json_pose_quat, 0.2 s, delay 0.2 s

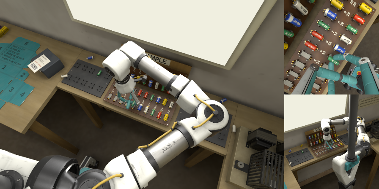R 466 -181 42, 1 -16 -99, -99 12 -3, 37, tips 0 53 154, 10 5 199, -10 5 199. Base. Camera 96 -335 873, 45 13 -88, 24 -97 -2
{"arm": {"position": [0.466, -0.181, 0.042], "rotation": [0.048, 0.661, -0.746, 0.062], "gripper": 0.037, "thumb": [0.000, 0.053, 0.154], "index": [0.010, 0.005, 0.199], "middle": [-0.010, 0.005, 0.199]}, "base": [0.000, 0.000, 0.000]}

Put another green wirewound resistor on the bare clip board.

{"arm": {"position": [0.467, -0.180, 0.034], "rotation": [0.048, 0.664, -0.744, 0.061], "gripper": 0.022, "index": [0.002, 0.005, 0.197], "middle": [-0.001, 0.004, 0.196]}}
